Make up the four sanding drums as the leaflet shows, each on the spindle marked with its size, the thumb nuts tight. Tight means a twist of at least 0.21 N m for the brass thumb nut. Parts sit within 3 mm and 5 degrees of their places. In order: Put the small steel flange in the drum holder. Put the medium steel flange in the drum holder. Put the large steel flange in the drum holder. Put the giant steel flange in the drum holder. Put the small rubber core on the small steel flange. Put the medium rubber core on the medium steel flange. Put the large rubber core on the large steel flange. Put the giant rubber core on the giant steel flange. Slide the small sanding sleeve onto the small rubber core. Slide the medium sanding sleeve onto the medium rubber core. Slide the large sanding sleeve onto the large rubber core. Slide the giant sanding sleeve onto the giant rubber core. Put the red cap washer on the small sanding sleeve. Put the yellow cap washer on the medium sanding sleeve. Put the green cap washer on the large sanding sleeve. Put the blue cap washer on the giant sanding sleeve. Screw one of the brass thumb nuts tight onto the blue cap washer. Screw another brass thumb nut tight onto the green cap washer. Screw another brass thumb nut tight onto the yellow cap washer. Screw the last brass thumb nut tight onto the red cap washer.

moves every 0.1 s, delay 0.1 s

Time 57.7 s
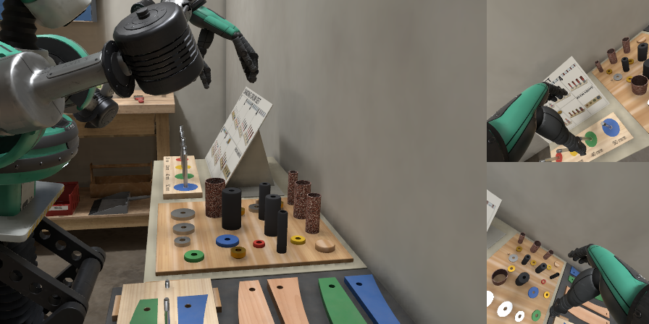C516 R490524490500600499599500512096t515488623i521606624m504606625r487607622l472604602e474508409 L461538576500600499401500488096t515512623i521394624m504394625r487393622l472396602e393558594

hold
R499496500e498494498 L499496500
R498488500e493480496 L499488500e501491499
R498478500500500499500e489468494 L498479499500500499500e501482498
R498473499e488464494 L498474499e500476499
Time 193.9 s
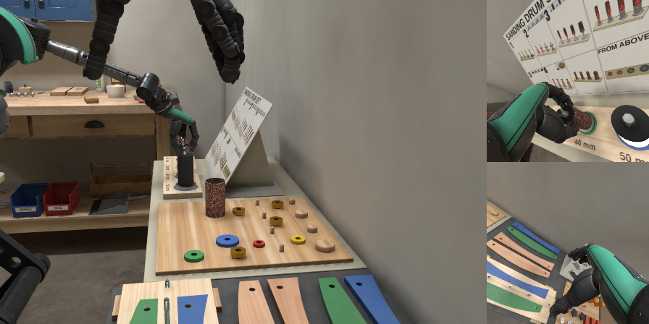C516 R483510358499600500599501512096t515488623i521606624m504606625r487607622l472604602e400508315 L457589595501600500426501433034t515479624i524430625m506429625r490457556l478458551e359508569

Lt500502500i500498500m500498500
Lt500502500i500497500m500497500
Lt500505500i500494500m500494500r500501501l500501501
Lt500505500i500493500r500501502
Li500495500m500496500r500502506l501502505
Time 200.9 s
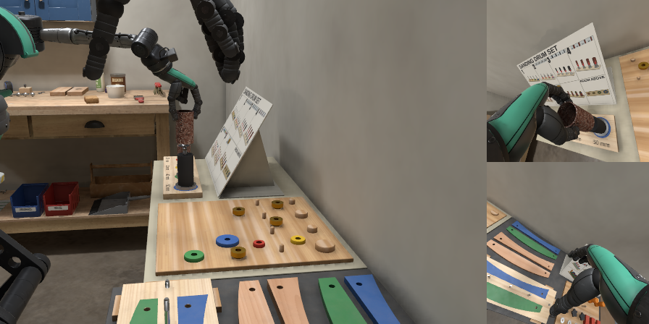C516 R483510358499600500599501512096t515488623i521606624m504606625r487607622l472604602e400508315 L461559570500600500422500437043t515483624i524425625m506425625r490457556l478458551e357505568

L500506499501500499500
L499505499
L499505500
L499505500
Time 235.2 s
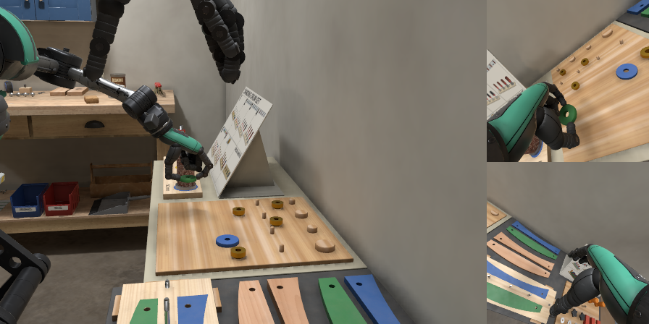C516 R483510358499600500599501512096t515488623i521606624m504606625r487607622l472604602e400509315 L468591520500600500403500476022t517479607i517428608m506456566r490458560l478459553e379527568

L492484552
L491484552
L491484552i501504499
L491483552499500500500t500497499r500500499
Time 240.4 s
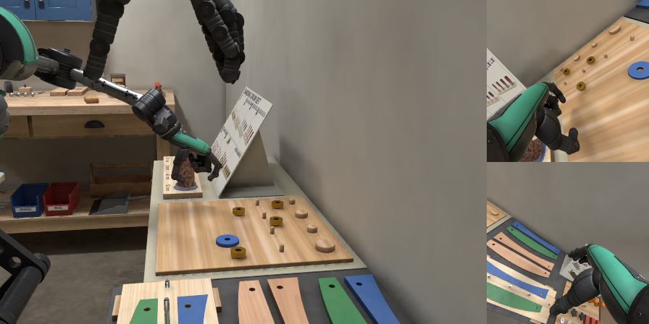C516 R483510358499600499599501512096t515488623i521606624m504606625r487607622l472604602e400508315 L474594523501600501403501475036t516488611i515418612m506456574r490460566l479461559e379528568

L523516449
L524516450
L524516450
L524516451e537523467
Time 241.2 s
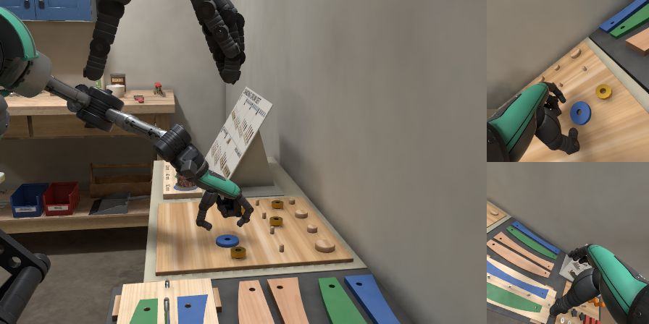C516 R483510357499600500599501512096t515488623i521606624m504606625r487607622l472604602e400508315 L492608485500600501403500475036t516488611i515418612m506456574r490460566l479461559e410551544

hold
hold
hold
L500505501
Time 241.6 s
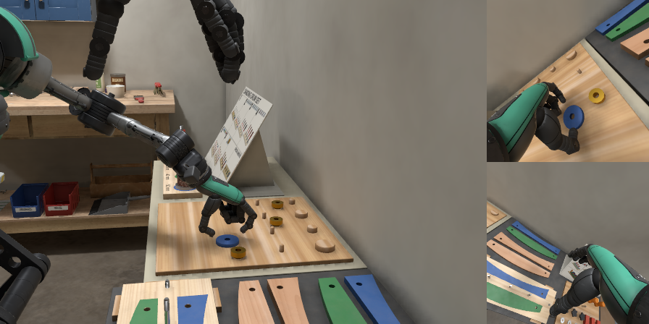C516 R483510358499600500599501512096t515488623i521606624m504606625r487607622l472604602e400508315 L493609483500600500403500475036t516488611i515418612m506456574r490460566l479461559e412553541

L501511501
L500513501
L500510500
hold
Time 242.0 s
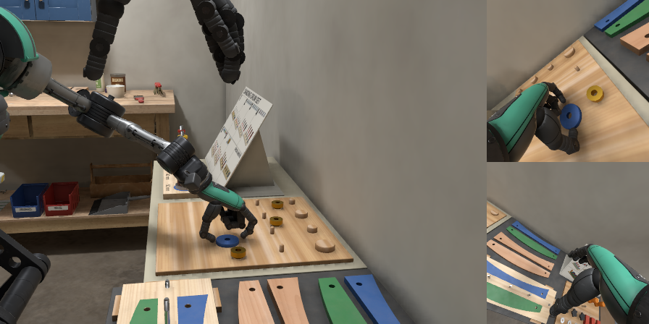C516 R483510357499600500599501512096t515488623i521606624m504606625r487607622l472604602e400508315 L493613483500600500403500475036t516488611i515418612m506456574r490460566l479461559e412554541

L500502500t500497496i500503496
L500502501t501495495i501505495
L500503500t501495496i501505496
L500503500t501495498i501504499
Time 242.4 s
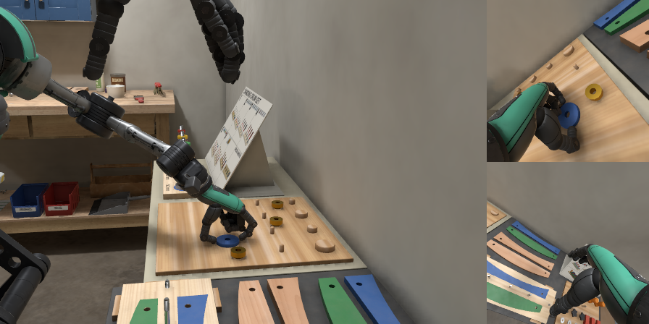C516 R483510357499600500599501512096t515488623i521606624m504606625r487607622l472604602e400508315 L493614483500600500403500475032t516486608i516421609m506456574r490460566l479461559e412554540

L500503500t500499500i500501500
Lt500497500i500503500m500500499r500500499
Lt500495499i501506498m500500497r500500497l500500497
Lt500494499i501507498
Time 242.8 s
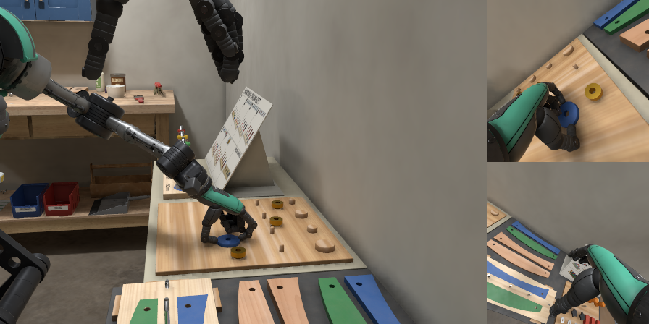C516 R483510357499600500599501512096t515488623i521606624m504606625r487607622l472604602e400508315 L493615483500600500403500475028t516483607i516423607m506456574r490460565l479461559e411555540

Lm500500497r500500497
Lm500500497r500500497l501499498
L500501500m500500497l501499498
L500500500m500500497r500500497l501499498
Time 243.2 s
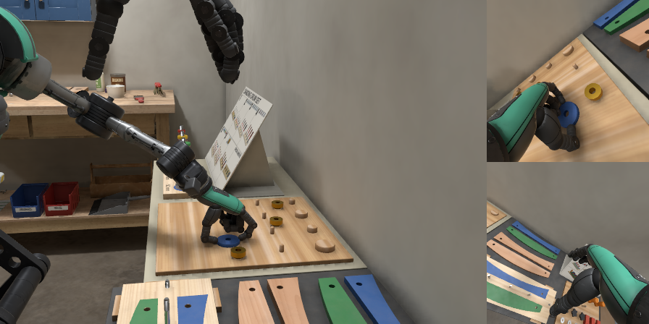C516 R483510357499600500599501512096t515488623i521606624m504606625r487607622l472604602e400508315 L493615483500600500403500475028t516483607i516423607m506456570r490460562l479460556e411555540

L500498500m500500497r500500497l500500498
L499495501
L498489504i501506499m500500497r499499497l500500498
L497484509
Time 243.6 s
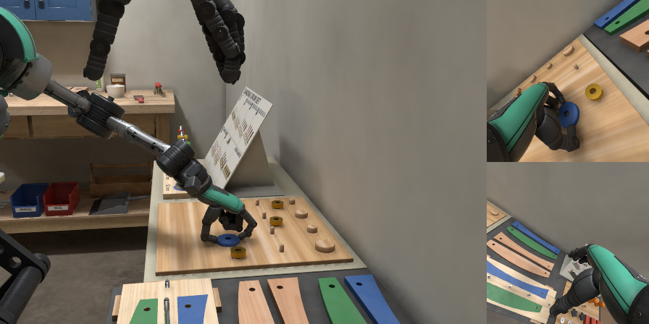C516 R483510358499600500599501512096t515488623i521606624m504606625r487607622l472604602e400508315 L493614483500600500403500475028t516483607i516423607m506456566r491460559l479460553e411554540

L493479520500501500500e491485520
L488476532m500499498r500499499l500499499
L483475542
L481476547
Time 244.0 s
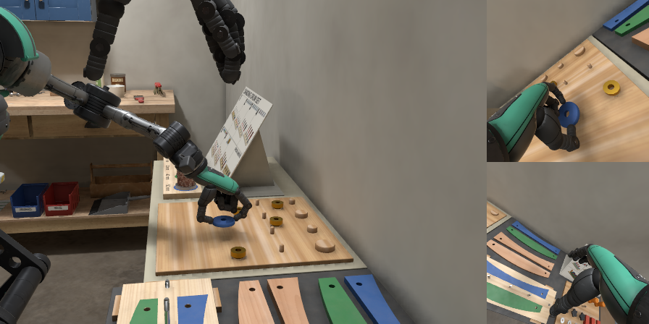C516 R483510357499600500599501512096t515488623i521606624m504606625r487607622l472604602e400508315 L490605493501600500403500476028t516483607i516423607m506455564r490459557l478459552e407549548

L481477550500501501500r500498499
L481477550
L481478550500501501500
L481478550
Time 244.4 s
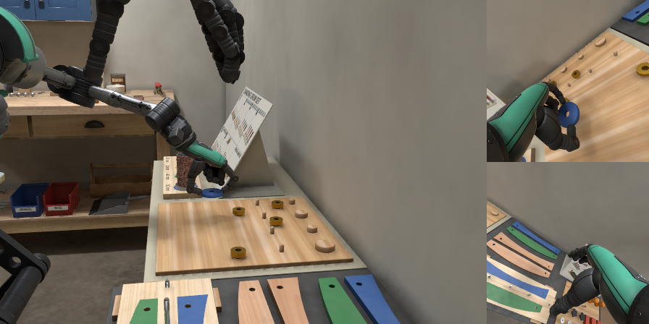C516 R483510358499600500599501512096t515488623i521606624m504606625r487607622l472604602e400508315 L482595513500600500403500477029t516483607i516423607m506455563r490457556l478458551e393539561

L481478550499501501500
L481478550
L481478550
L481478549500501500500
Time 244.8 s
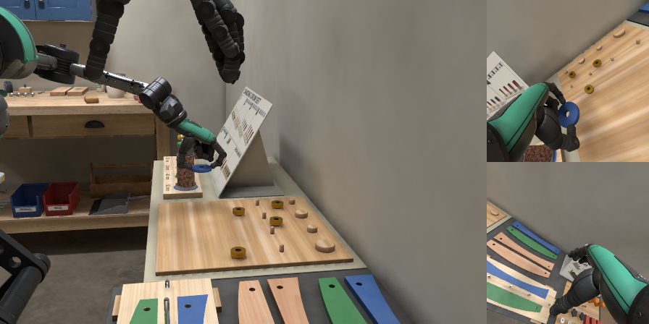C516 R483510358499600500599501512096t515488623i521606624m504606625r487607622l472604602e400508315 L474586534500600500402500478029t516483607i516423607m506455563r490457556l478458551e377525568

L481478550
L481478550500501501500
L481479549
L483481547e476479495
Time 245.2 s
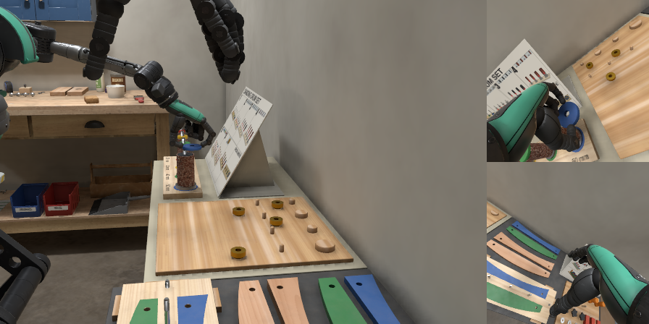C516 R483510358499600500599501512096t515488623i521606624m504606625r487607622l472604602e400508315 L467577554500600500402500480029t516483607i516423607m506455563r490457556l478458551e363511569

L485487540e480488496
L489492530e486493497
L494495517
hold
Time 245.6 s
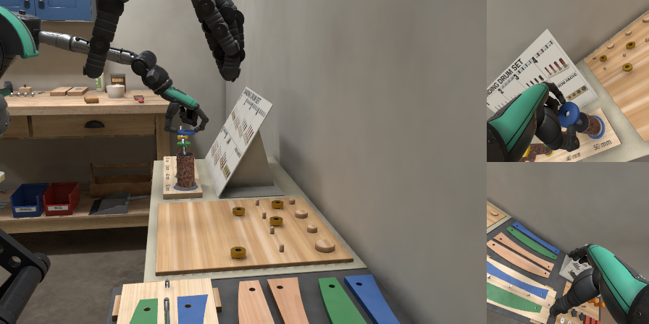C516 R483510358499600500599501512096t515488623i521606624m504606625r487607622l472604602e400508315 L461572569500600500402500480029t516483607i516423607m506455563r490457556l478458551e355504568

hold
hold
L500506500
L499512500501500499500
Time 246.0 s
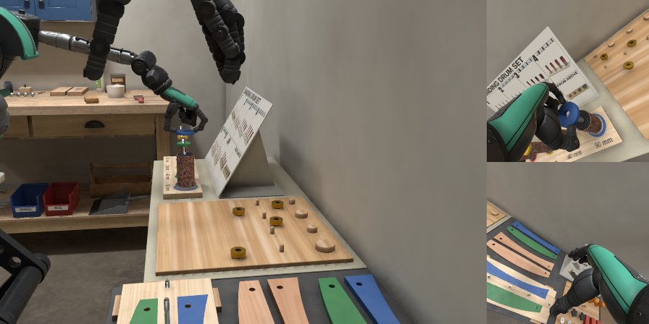C516 R483510357499600500599501512096t515488623i521606624m504606625r487607622l472604602e400508315 L461572570500600500402500480029t516483607i516423607m506455563r490457556l478458551e354504567

L499517500
L499516500501500499500
L500513500
L499509500
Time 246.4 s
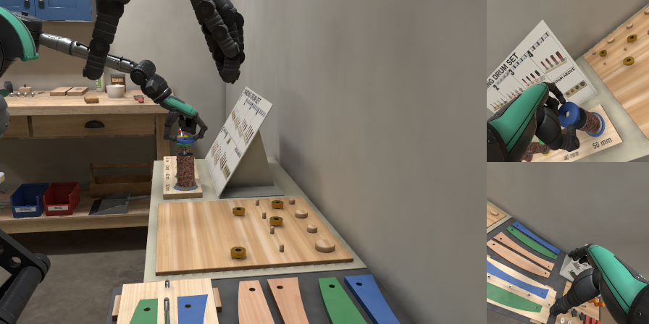C516 R483510358499600500599501512096t515488623i521606624m504606625r487607622l472604602e400508315 L461579570501600501402501480029t516483607i516423607m506455563r490457556l478458551e355505568

L499507500
L500505500
L500507500
L500510500
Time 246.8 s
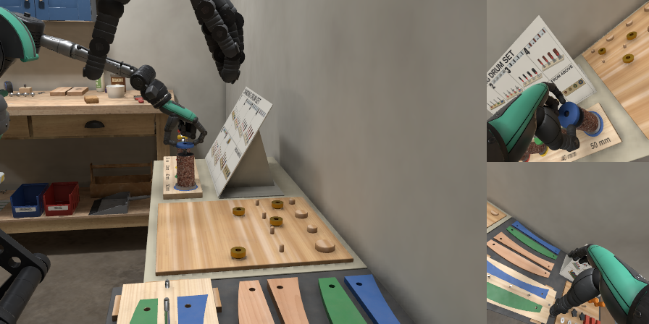C516 R483510358499600500599501512096t515488623i521606624m504606625r487607622l472604602e400508315 L461582570501600502402501480029t516483607i516423607m506455563r490457556l478458551e356505568

L500512500
L500511500t501495499i500505499
L500508500t500498500i500502500
Lt500501500i500499500
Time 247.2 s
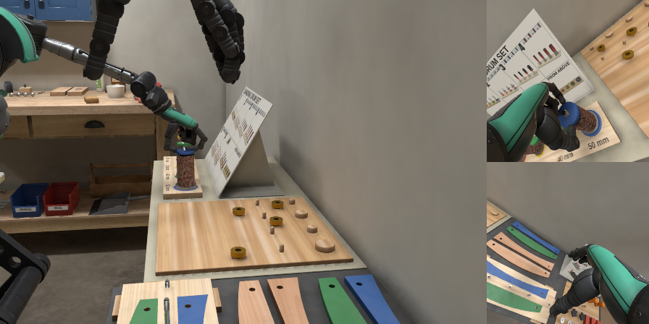C516 R483510358499600500599501512096t515488623i521606624m504606625r487607622l472604602e400508315 L461586570501600502402501480029t516483607i516423607m506455563r490457556l478458551e357506568

hold
Lt500502501i500498502
Lt499503502i499497503
Lt499504504i499496506
L500498500
L500489500t499502503i500499502m500501505r500502504l500501501
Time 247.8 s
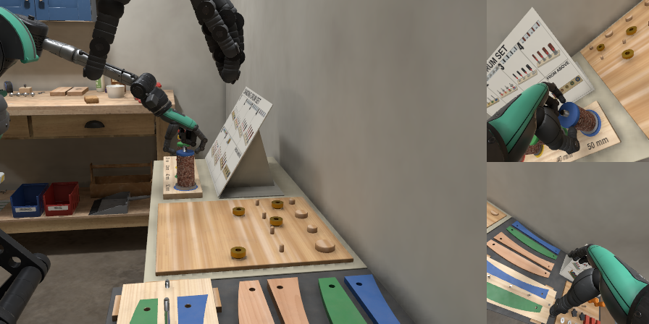C516 R483510358499600500599501512096t515488623i521606624m504606625r487607622l472604602e400508315 L461587570501600502402501480035t515487610i515418612m506455563r490457556l478458551e358507568

L500478500t500501501m500500506r500501503l501502505
L500470500m500500506r500502507l500501504
L499470500m500500506r500501504l500501503
L500480499m500501505l500500502
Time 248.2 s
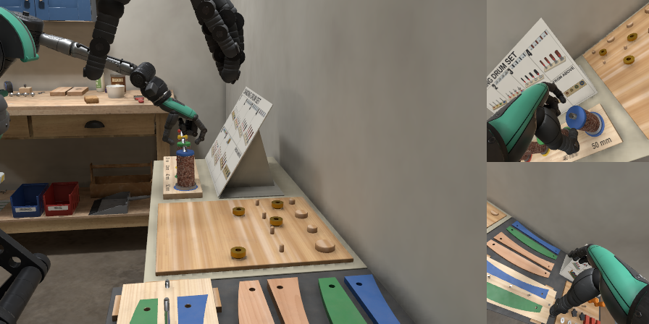C516 R483510358499600500599501512096t515488623i521606624m504606625r487607622l472604602e400508315 L461578570501600502402502480037t515489612i515418613m506455569r490459561l478460555e355505568

L500492500m500501504r500500502
Ll500500502
Lr500500502
Lr500500502l500500502
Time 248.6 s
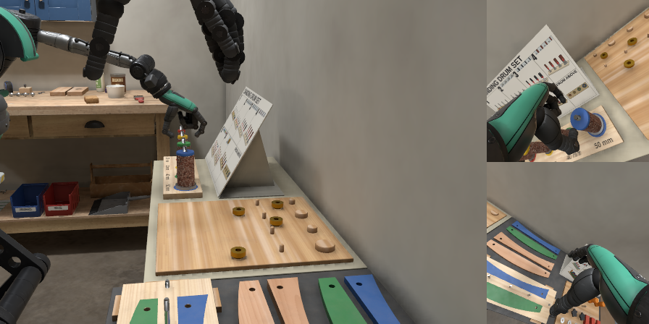C516 R483510358499600500599501512096t515488623i521606624m504606625r487607622l472604602e400508315 L461575570501600502402501480036t515489612i515418613m506457574r490459564l478460557e354503567

Lt500501503i500497504m500500505
Lt501508509i502489510m499498521
Lt501516511i505481511m499478542l501501501
Lt499520508i507484507m500445545r500501501
Li506489501m501446529
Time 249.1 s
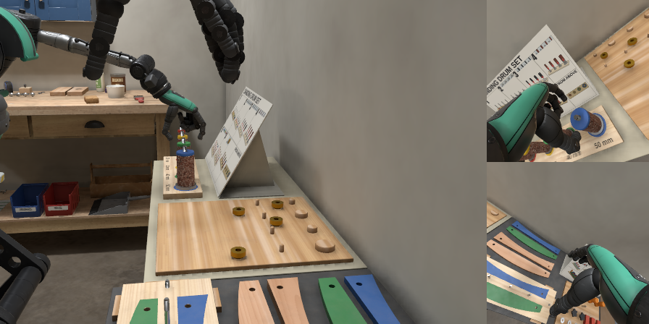C516 R483510358499600500599501512096t515488623i521606624m504606625r487607622l472604602e400508315 L461575570501600502402501480052t516497620i517406623m505454597r490459565l478461559e354503567

Lt501507500i504495500m501459509
Lt500503499m501482499
hold
hold
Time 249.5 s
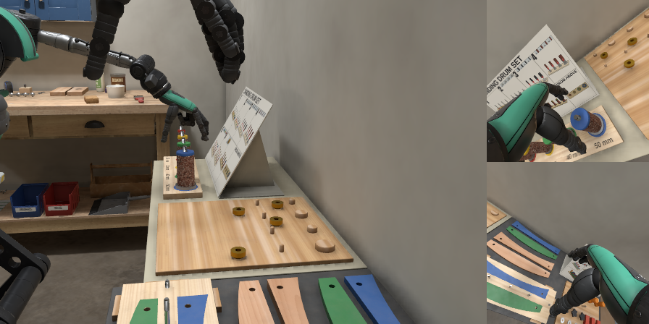C516 R483510358499600500599501512096t515488623i521606624m504606625r487607622l472604602e400508315 L461575570501600502402501480096t516511623i523394624m506397626r490460566l479461560e354503567

L503496491t500496501i500501500m500501500
L507493480t500492502i500503501m500504501
L513497466i500504500m500506500
L517504456t500493501i500504500m500508500
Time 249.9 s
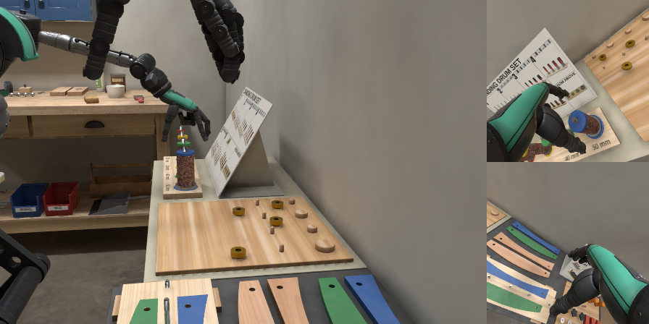C516 R483510358499600500599501512096t515488623i521606624m504606625r487607622l472604602e400508315 L462573566501600501402501480096t515509624i523399626m506395625r490460566l479461560e355504568

L520511450t500495500i500506499m500505500
L520514449i501504498m500505500
L520515449t500497500m500505500
L519515449t500494500i501505499m500507500
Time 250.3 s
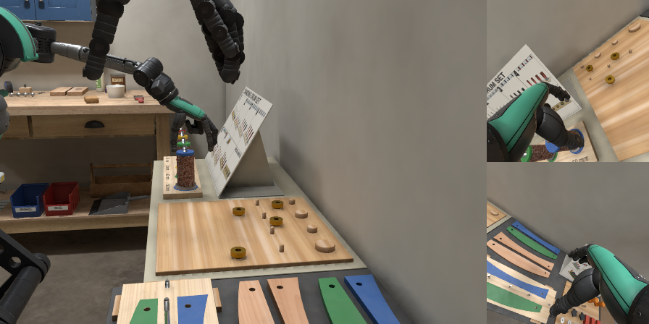C516 R483510357499600500599501512096t515488623i521606624m504606625r487607622l472604602e400508315 L468576550501600501402501480082t515501625i523407627m506403625r490460566l479461560e365513569

L519515449t500496500i500505500
L519515449t500494500i500506500m500507500
L520515449t500491500i500505500e542532486
L520515449t500494500i500505500m500507500e543529482
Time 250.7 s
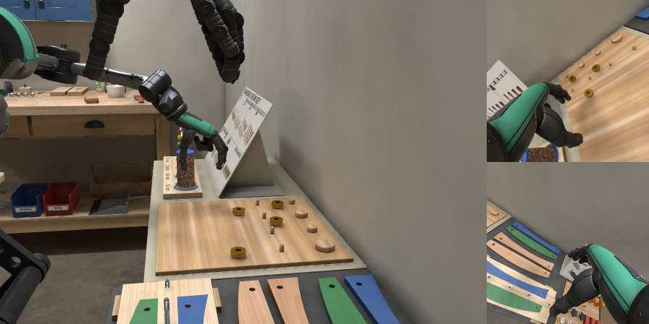C516 R483510358499600500599501512096t515488623i521606624m504606625r487607622l472604602e400508315 L477583526500600501402501480069t515496625i524413625m506410625r490460566l479461560e381527567

L519515449t500491500i500505500m500505500e542529478
L519516449500499500500t500496500i500507500m500507500e540529474
L519516449t500491500m500510500e539526471
L519515449t500497500i500505500m500505500
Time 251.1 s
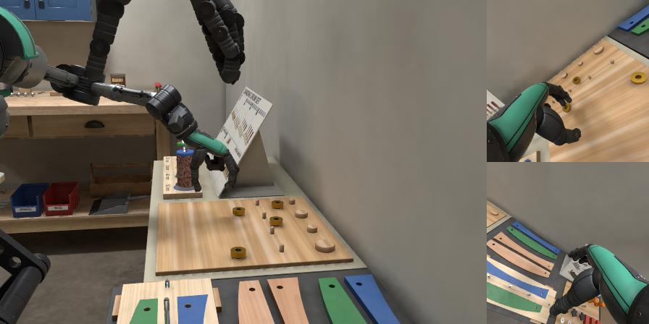C516 R483510358499600499599501512096t515488623i521606624m504606625r487607622l472604602e400508315 L485590505500600501402500479053t515487625i524419625m506418625r490460566l479461560e398539559

L519516449500500499500t500497500i500505500m500505500
L519515449t500501500i500501500m500501500
L519516451t500496499i500501499m500503499r500500499
L517516454t500498500i500501500m500502500e526511462
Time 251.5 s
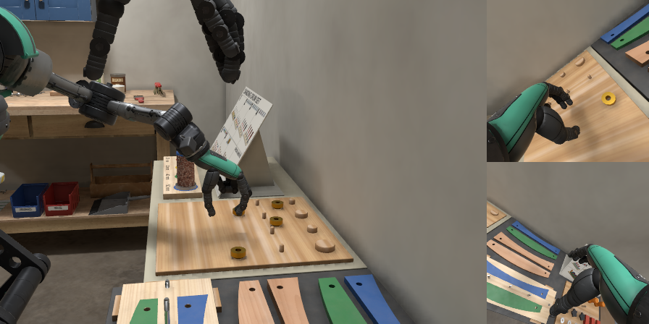C516 R483510358499600500599501512096t515488623i521606624m504606625r487607622l472604602e400508315 L492596487500600500402500478043t515483625i524425625m506425625r490460566l479461560e413548544

L514515462m500501500
L510513473t500495499i499504500m500503500r500500499l500499499
L505509486t500499500i499500500m500501500r500500501l500499500
Li500500501m500499500
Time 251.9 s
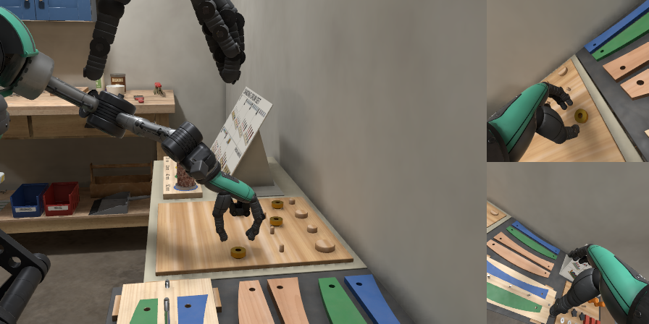C516 R483510357499600500599501512096t515488623i521606624m504606625r487607622l472604602e400508315 L499603468499600500402500478038t515480624i524427625m506427625r490460565l479461559e421552530

L500500500i500499500m500498500l500500501
Lm500499500
L500501500
L500507500
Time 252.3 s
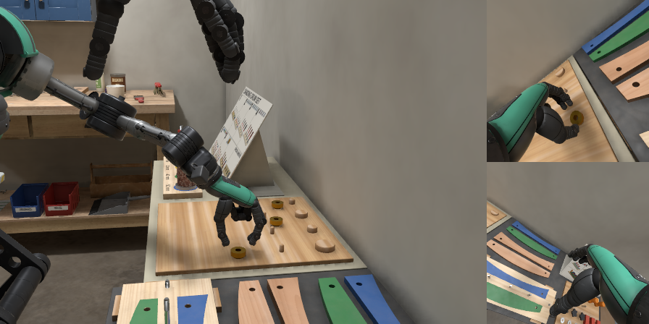C516 R483510358499600500599501512096t515488623i521606624m504606625r487607622l472604602e400508315 L499604467500600500402500478038t515480624i523427625m506426625r490460566l479461560e422553529

L500513500
L499514500
L500511500t500497500i500502500m500502500
L500507500t500495500i500504500m500504500
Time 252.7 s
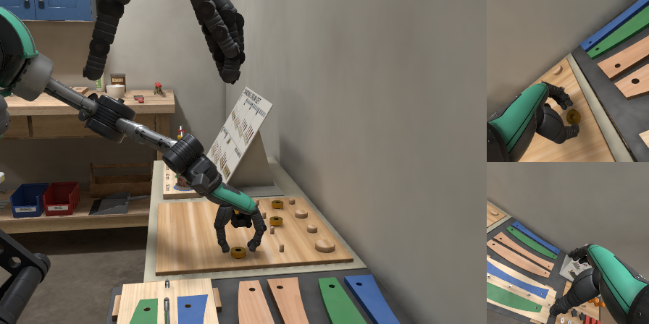C516 R483510357499600500599501512096t515488623i521606624m504606625r487607622l472604602e400508315 L499608467500600500402500478038t515480624i523427625m506427625r490460567l479461560e421554528

L500504500t500495500m500504500
Lt500495500i500504500m500504500
L500501500t500501500i500504500m500504500
Li500504500m500504500
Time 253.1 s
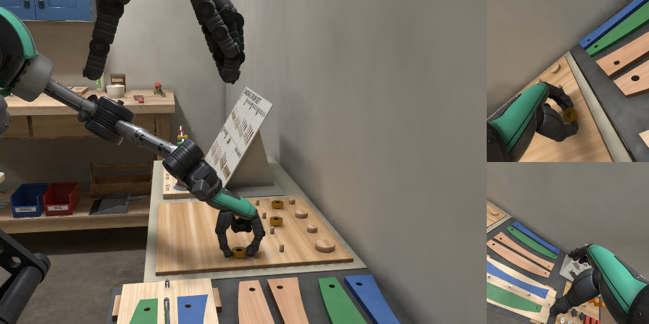C516 R483510357499600500599501512096t515488623i521606624m504606625r487607622l472604602e400508315 L499611467500600500402500478029t515475625i523431625m506431625r490460567l479461560e421555528

Li500499500m500505500
Lt500494499i501500500m500500499r500500499
Lt501487497i500503499m500502499r500500497l500500498
L499500500t501488498m500501499l501500497
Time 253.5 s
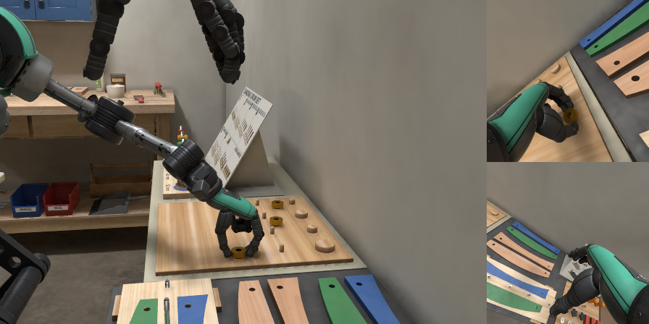C516 R483510358499600500599501512096t515488623i521606624m504606625r487607622l472604602e400508315 L499611467500600500402500478028t515476624i524432625m506434625r490460566l479461560e421555528

L500498500t500493498i499503499r500500497
L499495502t500493499m500504499r500500497l501500497
L496490510t500492498i499505499m500506498r500500497
L492485521t500490498r500500497l500500498
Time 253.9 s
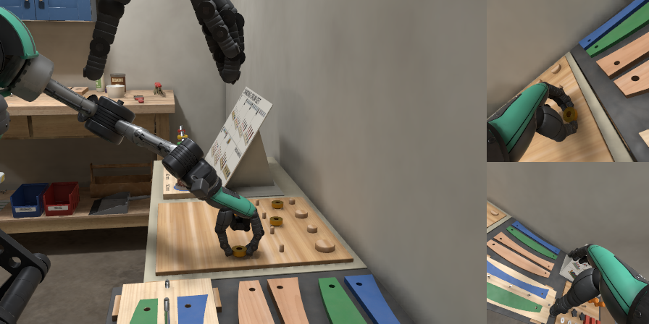C516 R483510357499600500599501512096t515488623i521606624m504606625r487607622l472604602e400508315 L499610467500600500402500478025t516473624i524432625m506433625r491460562l479461556e421555528

L488481534i499506499r500500497l500500498e486488532
L484479543t500488497l500500498e480484539
L482479548t501487497i499506499m500507498r499499497l500499498
L481480550t501485496i499507498l500499498
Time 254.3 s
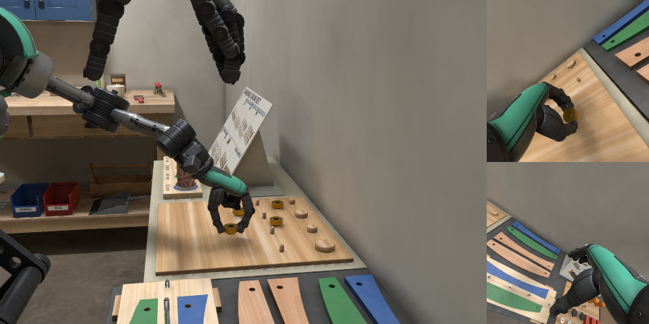C516 R483510358499600500599501512096t515488623i521606624m504606625r487607622l472604602e400509315 L494602482501600500402501478025t515473624i523433625m506433625r491460559l479460554e415551540

L481481551500501501500
L481481551r500499499l500499499
L481481551l500499499
L481482550499500501500
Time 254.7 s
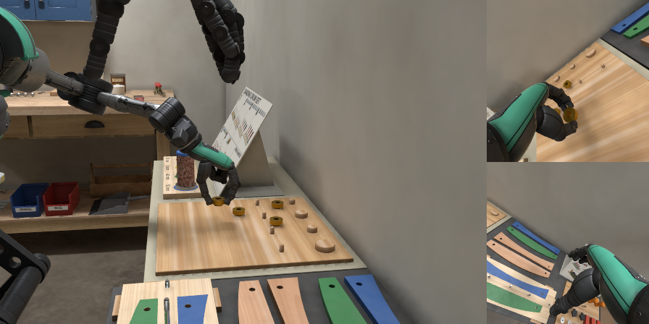C516 R483510358499600500599501512096t515488623i521606624m504606625r487607622l472604602e400508315 L486594502501600500402501479024t515473624i523433625m507433625r490459557l478459552e402543555

L481481550m499508497r500498499
L481481551
L481481551
L481481551
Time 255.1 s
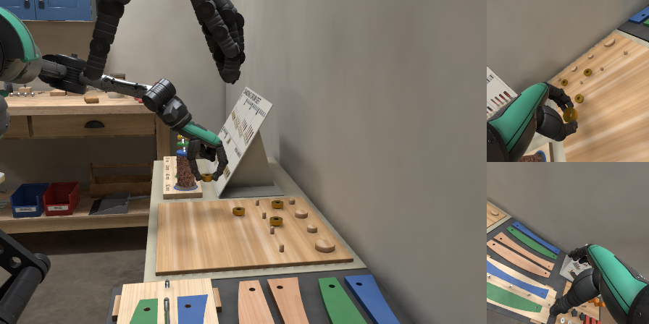C516 R483510358499600500599501512096t515488623i521606624m504606625r487607622l472604602e400508315 L478586523500600500402500479024t515473624i523433625m506434625r490457556l478458551e385531566

L481481550
L481481551500500501500
L481482551
L481482551
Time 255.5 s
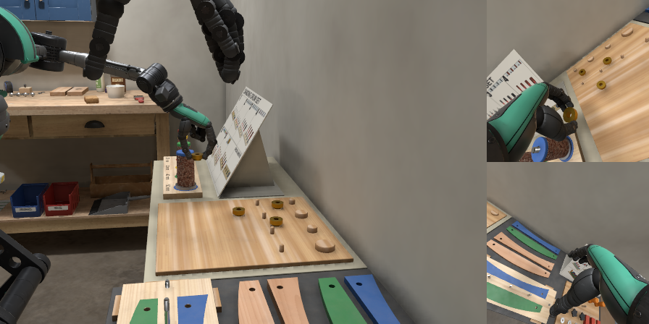C516 R483510358499600500599501512096t515488623i521606624m504606625r487607622l472604602e400508315 L472579541500600500402500480024t515473624i523433625m506434625r490457556l478458551e369517569

L481483549
L482484547e476480495
L485489539499501500500e481489496
L489494530e488493497
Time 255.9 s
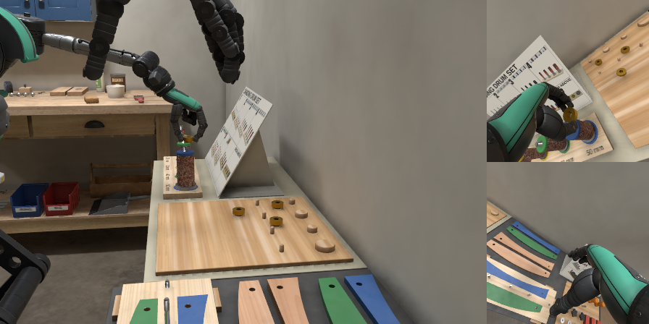C516 R483510358499600500599501512096t515488623i521606624m504606625r487607622l472604602e400509315 L463572564500600500402500480024t515473624i523433625m506434625r490457556l478458551e358506568

L494497517500500500500
hold
L500499500
hold
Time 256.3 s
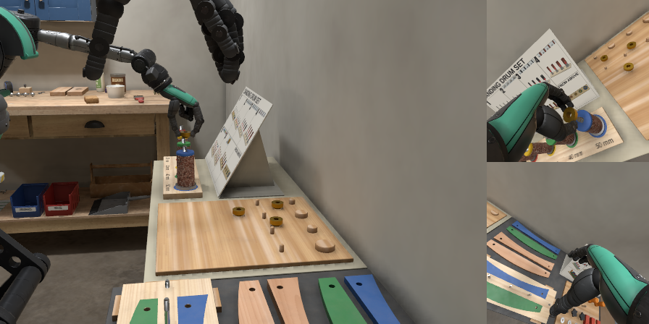C516 R483510358499600500599501512096t515488623i521606624m504606625r487607622l472604602e400508315 L461571570500600500402500480024t515473624i523433625m506434625r490457556l478458551e354504567

hold
L500502500
L499504500501500500500
L499505499
L499505499
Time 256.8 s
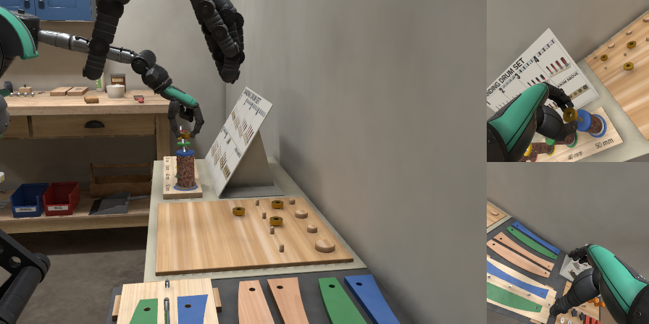C516 R483510358499600500599501512096t515488623i521606624m504606625r487607622l472604602e400508315 L461572570500600500402500480024t515473624i523433625m506434625r490457556l478458551e354504567

L499506499501500499500
L499506500
L499505500
L499505500
